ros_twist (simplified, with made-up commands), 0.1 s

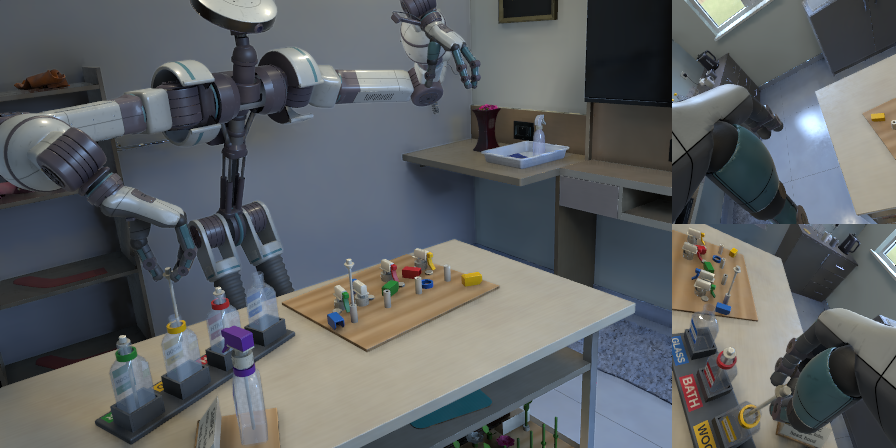R 640 -603 259, 0 1 -100, 65 76 0, 13, tips 21 39 153, 34 72 155, 9 72 155. L 544 365 468, 0 0 -100, -100 0 0, 119, tips 21 14 152, 30 -130 154, 6 -130 154. Base. Camera 1637 -1058 656, -72 63 -31, 68 73 -9

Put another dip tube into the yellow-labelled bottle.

right_twist: {linear: {x: -0.012, y: -0.007, z: -0.172}, angular: {x: 0.00, y: 0.00, z: 0.00}}
right_gripper: {position: 0.001}
right_thumb: {thumb_x: 0.000, thumb_y: 0.000, thumb_z: 0.000}
right_index: {index_x: 0.000, index_y: 0.000, index_z: 0.000}
right_middle: {middle_x: 0.000, middle_y: 0.000, middle_z: 0.000}
left_twist: {linear: {x: 0.000, y: 0.000, z: 0.000}, angular: {x: 0.00, y: 0.00, z: 0.00}}
left_gripper: {position: 0.119}
left_thumb: {thumb_x: 0.000, thumb_y: 0.000, thumb_z: 0.000}
left_index: {index_x: 0.000, index_y: 0.000, index_z: 0.000}
left_middle: {middle_x: 0.000, middle_y: 0.000, middle_z: 0.000}
cmd_vel: {linear: {x: 0.000, y: 0.000}, angular: {z: 0.00}}
